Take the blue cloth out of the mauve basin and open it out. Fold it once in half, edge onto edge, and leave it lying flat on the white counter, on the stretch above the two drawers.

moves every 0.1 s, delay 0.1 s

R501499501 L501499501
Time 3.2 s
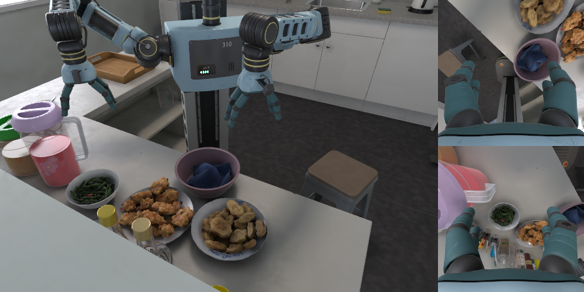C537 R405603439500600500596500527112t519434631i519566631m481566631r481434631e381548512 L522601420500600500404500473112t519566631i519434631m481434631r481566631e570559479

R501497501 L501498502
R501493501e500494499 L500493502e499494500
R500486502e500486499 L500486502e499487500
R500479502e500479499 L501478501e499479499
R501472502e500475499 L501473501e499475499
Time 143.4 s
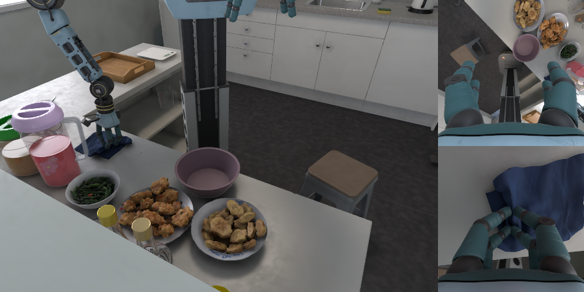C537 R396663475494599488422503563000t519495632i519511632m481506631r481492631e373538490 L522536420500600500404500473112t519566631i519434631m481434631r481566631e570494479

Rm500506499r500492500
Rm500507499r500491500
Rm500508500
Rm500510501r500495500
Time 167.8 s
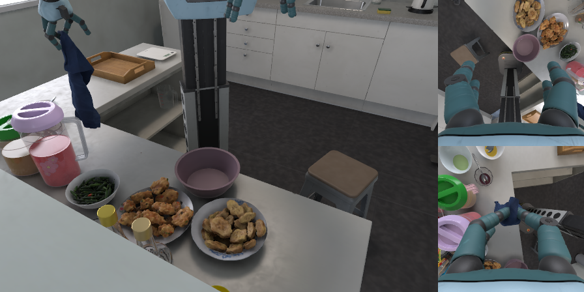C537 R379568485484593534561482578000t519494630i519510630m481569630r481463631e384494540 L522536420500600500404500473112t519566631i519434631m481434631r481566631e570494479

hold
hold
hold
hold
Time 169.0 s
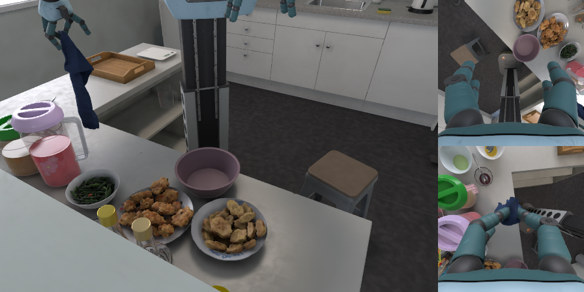C537 R379568485484593534560482578000t519494630i519510630m481569630r481463631e384494540 L522536420500600500404500473112t519566631i519434631m481434631r481566631e570494479

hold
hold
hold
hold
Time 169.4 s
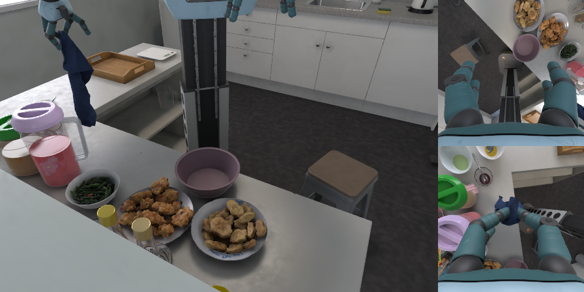C537 R379568485484593534560482578000t519494630i519510630m481569630r481463631e384494540 L522536420500600500404500473112t519566631i519434631m481434631r481566631e570494479

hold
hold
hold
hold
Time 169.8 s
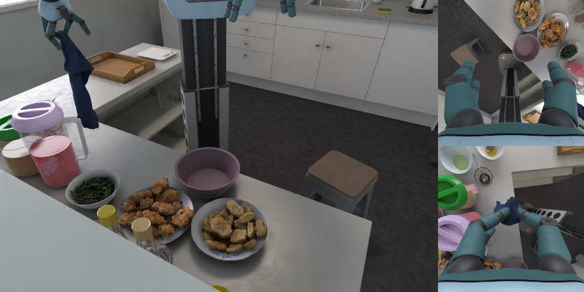C537 R379568485484593534560482578000t519494630i519510630m481569630r481463631e384494540 L522536420500600500404500473112t519566631i519434631m481434631r481566631e570494479

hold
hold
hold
R503511497499500499500
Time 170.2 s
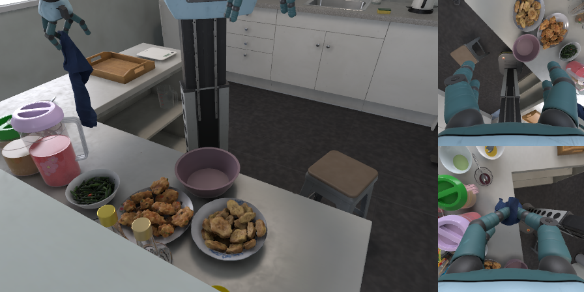C537 R379568485484593534560482578000t519494630i519510630m481569630r481463631e384494540 L522536420500600500404500473112t519566631i519434631m481434631r481566631e570494479

R506523492498500497500
R509531488497500496500
R512533487497500496500
R517533486496500496500
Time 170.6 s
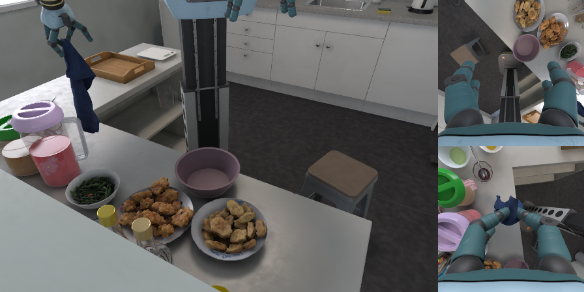C537 R381575483487594532560482578000t519494630i519510630m481569630r481463631e381496536 L522536420500600500404500473112t519566631i519434631m481434631r481566631e570494479

R523533485496500496500
R529533483495500496500e484517474
R533533482495500496500
R534533481495500495500
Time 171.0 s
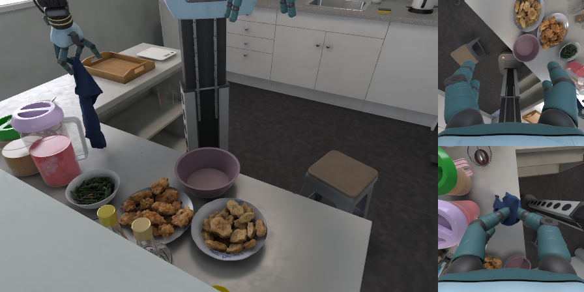C537 R388587477492595529559482578000t519494630i519510630m481569630r481463631e376500527 L522536420500600500404500473112t519566631i519434631m481434631r481566631e570494479

R535533481495500495500
R535533482495499495500
R536534483494499496500
R536534484493500497500
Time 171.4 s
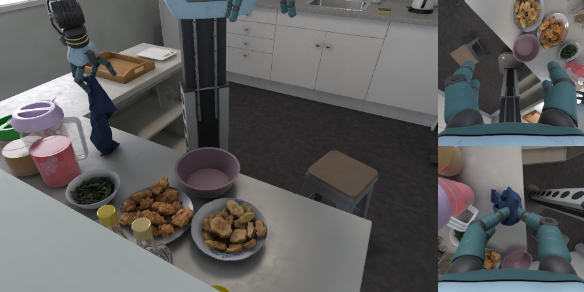C537 R400599469497597523558483580000t519494630i519510630m481569630r481463631e371507515 L522536420500600500404500473112t519566631i519434631m481434631r481566631e570494479

R536535484493500497500
R535535485493500497500
R535535485493500497500
R535535484492500498500
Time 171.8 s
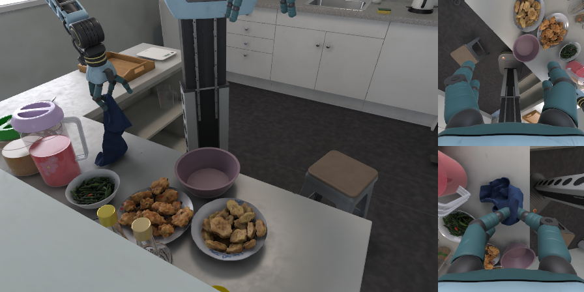C537 R412612463500599516557487581000t519494630i519510630m481569630r481463631e370515501 L522536420500600500404500473112t519566631i519434631m481434631r481566631e570494479

R535535485493500498500
R534535485493500499500
R533534486494500499500
R533534485
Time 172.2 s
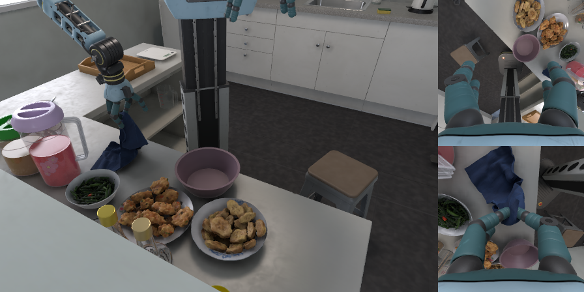C537 R425625457502600509557492582000t519494630i519510630m481569630r481463631e372525486 L522536420500600500404500473112t519566631i519434631m481434631r481566631e570494479

R532533486496500500500
R532533486497500501500
R531532486497500501500e527529468
R531532486497500501500
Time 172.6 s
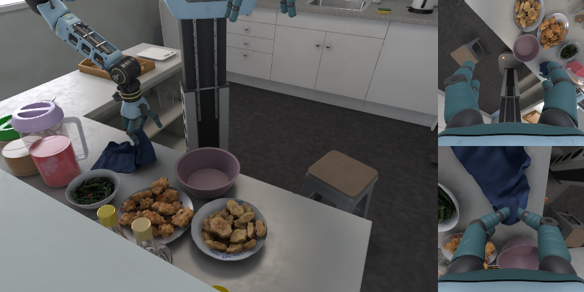C537 R436638451502600504557495582000t519494630i519510630m481569630r481463631e379537474 L522536420500600500404500473112t519566631i519434631m481434631r481566631e570494479

R531532486497500501500
R531532486497500501500
R529531487
R521521492498500501500
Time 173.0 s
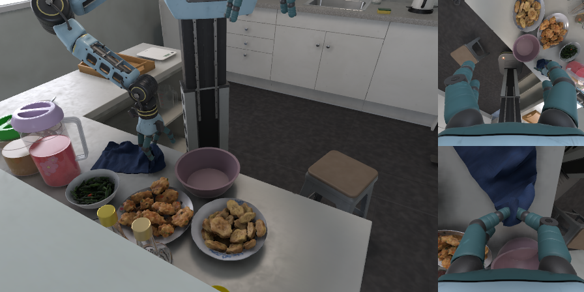C537 R447650446501600502557498582000t519494630i519510630m481569630r481463631e390547464 L522536420500600500404500473112t519566631i519434631m481434631r481566631e570494479

R511510497
hold
hold
hold
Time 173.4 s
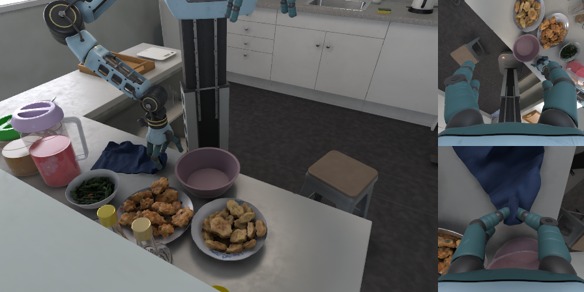C537 R452655443500600500557500582000t519494630i519510630m481569630r481463631e396552461 L522536420500600500404500473112t519566631i519434631m481434631r481566631e570494479

R505492504
R510485507
R514479509
R514479510
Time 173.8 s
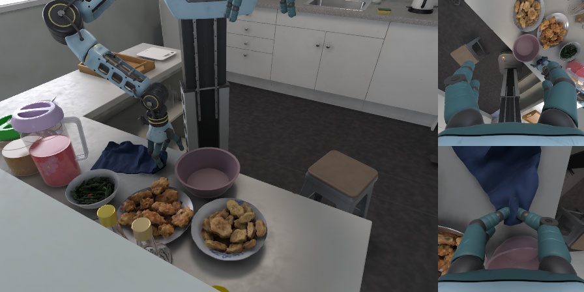C537 R453653444500600500557500582000t519494630i519510630m481569630r481463631e395551461 L522536420500600500404500473112t519566631i519434631m481434631r481566631e570494479

R514479510
R513481510
R509488510
R504497510
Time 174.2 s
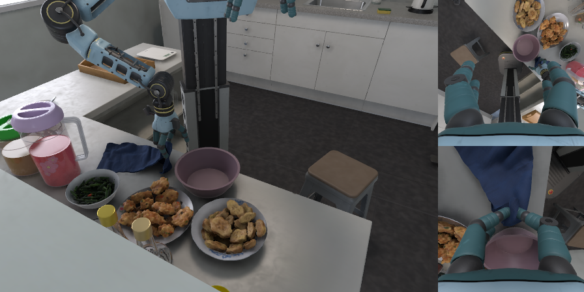C537 R458646447500600500557500582000t519494630i519510630m481569630r481463631e395550461 L522536420500600500404500473112t519566631i519434631m481434631r481566631e570494479

R498508510
R493515511
R490520511
R489521510
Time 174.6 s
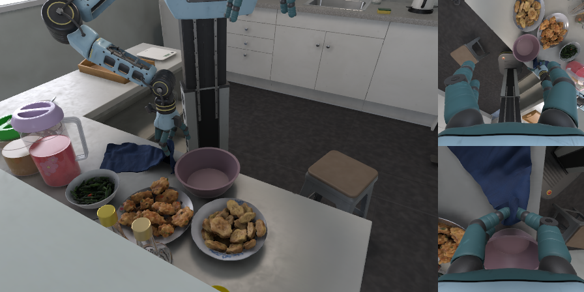C537 R458647450500600500557500582000t519494630i519510630m481569630r481463631e395551462 L522536420500600500404500473112t519566631i519434631m481434631r481566631e570494479

R490521509
R491520508
R493519507
R494518505
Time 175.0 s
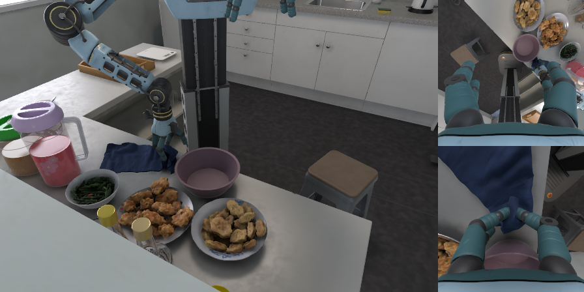C537 R454655453500600500557500582000t519494630i519510630m481569630r481463631e395553463 L522536420500600500404500473112t519566631i519434631m481434631r481566631e570494479

R496512504
hold
hold
hold
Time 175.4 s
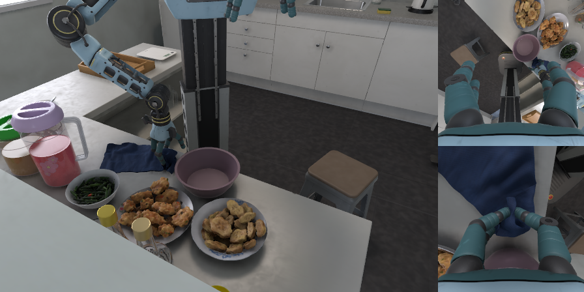C537 R452660454500600500557500582000t519494630i519510630m481569630r481463631e395555464 L522536420500600500404500473112t519566631i519434631m481434631r481566631e570494479

hold
Rt500497501i500503501m500485501r500512500
R501498501
R501497501r500512500
Ri500502501m500489500r500505500
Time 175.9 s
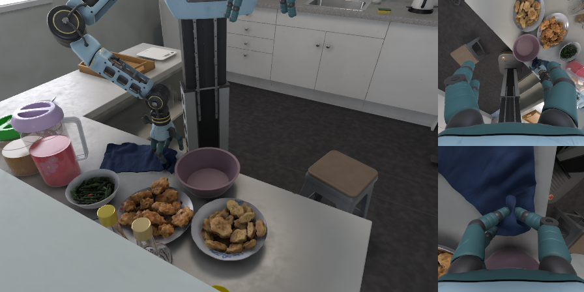C537 R452660454500600500557500582004t519492631i519511630m481557631r481472631e395555464 L522536420500600500404500473112t519566631i519434631m481434631r481566631e570494479

R500497501m500488500r500504500
R500497501m500488500
R500496501i500501500m500489500
R501495501m500489500
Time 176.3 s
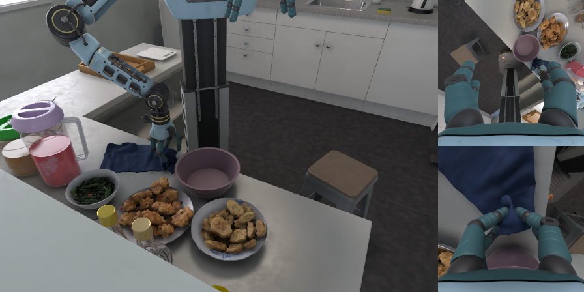C537 R452659454500600500557500582006t519491631i519513631m481545631r481476631e395554464 L522536420500600500404500473112t519566631i519434631m481434631r481566631e570494479

R499490502m500488500
R497484502m500488500
R493477503500501500500m500488500
R490473503500503500500i500499500m500499500r500501500
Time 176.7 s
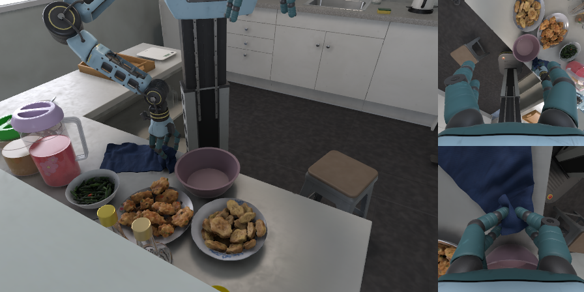C537 R452655454500600500557500582006t519491631i519513631m481532631r481477631e393553465 L522536420500600500404500473112t519566631i519434631m481434631r481566631e570494479

R484475504500507500500t500486500i500510500m500492499r500501500
R478480505500511500500r500500501
R472488506500516500500t500488500i500509500m500494500r500499500
R468493506500519500500
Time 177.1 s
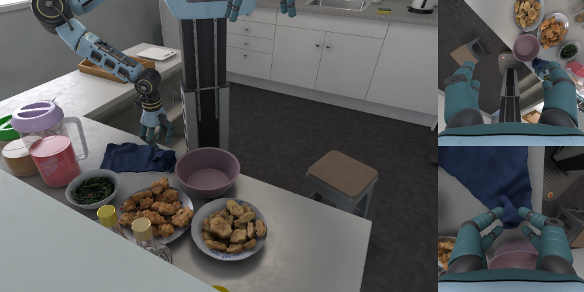C537 R445647456500600500564500577025t519480631i519521631m481525631r481477631e387546468 L522536420500600500404500473112t519566631i519434631m481434631r481566631e570494479

R466496506500521500500
R465498507500521500500
R464501507500521500500
R464503507500521500500
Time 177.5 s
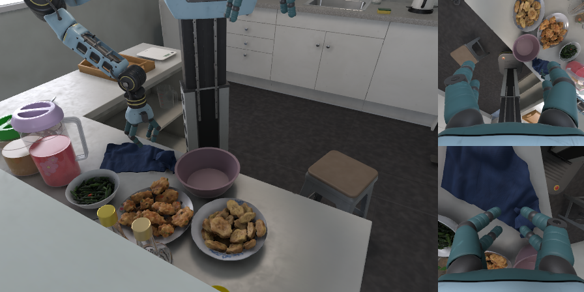C537 R433646457501600500581500558030t519477631i519523631m481524631r481476631e380540475 L522536420500600500404500473112t519566631i519434631m481434631r481566631e570494479

R462507506500522501500r500501500
R461511506500522501500
R460514506500521500500
R459515506500521500500
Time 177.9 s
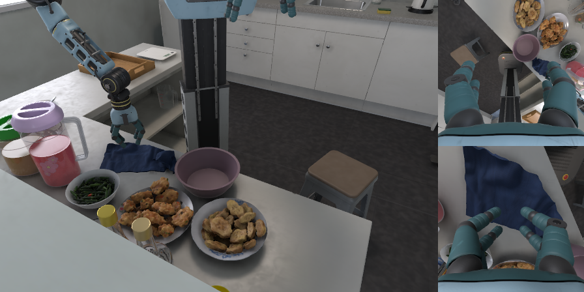C537 R419649459500600500594500534030t519477631i519523631m481523631r481477631e376535480 L522536420500600500404500473112t519566631i519434631m481434631r481566631e570494479

R459516507500521500500
R461515506500520500500
R473510505500514500500
hold
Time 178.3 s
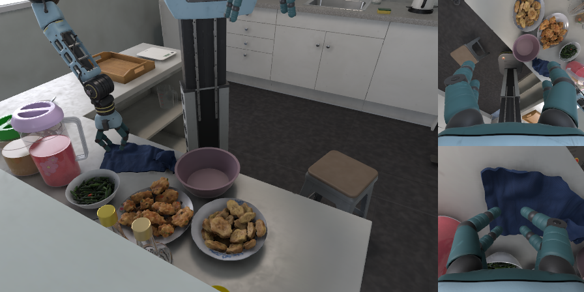C537 R405655461501600500599499510030t519477631i519523631m481523631r481477631e374533483 L522536420500600500404500473112t519566631i519434631m481434631r481566631e570494479

R497501501500502501500
hold
hold
hold
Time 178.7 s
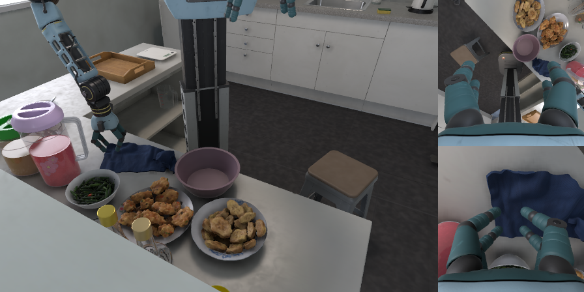C537 R403655461500600500600500507030t519477631i519523631m481523631r481477631e374533483 L522536420500600500404500473112t519566631i519434631m481434631r481566631e570494479

hold
R499508501
R497518501
R497523501
R497522500
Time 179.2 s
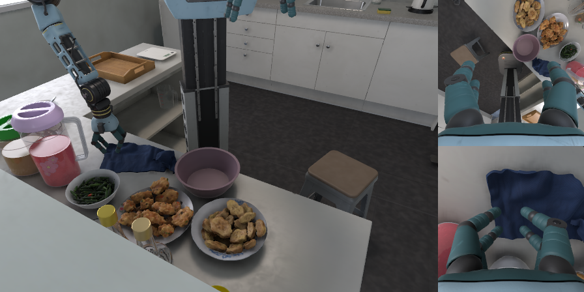C537 R402658461500600500600500507030t519477631i519523631m481523631r481477631e375535482 L522536420500600500404500473112t519566631i519434631m481434631r481566631e570494479

R498518501
R500515501
R500509502
R501504501
